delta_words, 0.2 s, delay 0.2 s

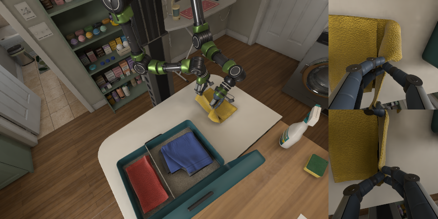R 137 797 692, -10 98 -16, -78 -18 -59, 0, tips 0 -6 144, 12 5 147, -12 6 147. L 204 810 582, -23 97 -8, -79 -23 -56, 0, tips 0 6 145, 12 -5 146, -12 -4 147. Base. Camera 895, -11 81 58, 99 13 0

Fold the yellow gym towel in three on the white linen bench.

R right 3 down 2 away 4 ccw 1 tipleft 1 open 1t500531479i500473484m500472483 L right 4 away 1 ccw 1 tipleft 1 open 1t500468478i500525486m500527483
